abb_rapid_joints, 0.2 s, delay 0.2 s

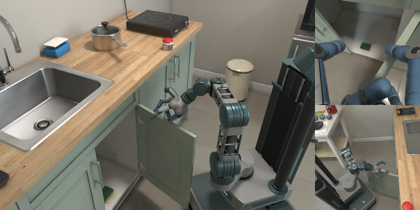R joints -29 129 -6 107 -71 44 129, 399 -231 733, 65 -21 -73, -74 -36 -56, 113, tips 0 -66 157, 55 0 158, 0 66 157, 24 0 99. Torso joints 160. Camera 752 793 1600, -25 -77 -58, -95 31 0
MoveAbsJ [-28.6,129.5,-5.7,107.4,-71.5,44.2,129.2], vmax, fine, tool0;
g_MoveTo 112.8;
Set_thumb [0.0,-65.9,157.4];
Set_index [55.1,0.0,157.7];
Set_middle [0.0,65.8,157.5];
Set_ring [23.7,0.0,98.7];
Set_torso [160.3];

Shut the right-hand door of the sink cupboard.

MoveAbsJ [-33.5,125.7,-10.0,113.7,-66.2,39.5,123.2], vmax, fine, tool0;
g_MoveTo 112.6;
Set_index [55.4,0.0,157.7];
Set_middle [0.0,65.9,157.4];
Set_ring [23.8,0.0,98.6];
